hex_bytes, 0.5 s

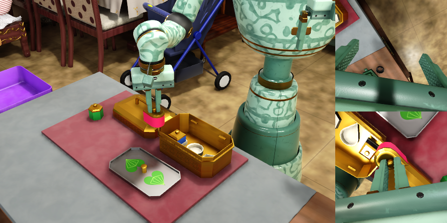R -43 592 881, 1 100 -1, -99 1 -15, 12. L 387 394 867, 0 100 0, 100 0 4, 110. Base. Camera 750, 0 57 82, 100 1 0

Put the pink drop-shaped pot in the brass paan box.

8DA6627B97F57FE355FF1800800800800800800000800800800
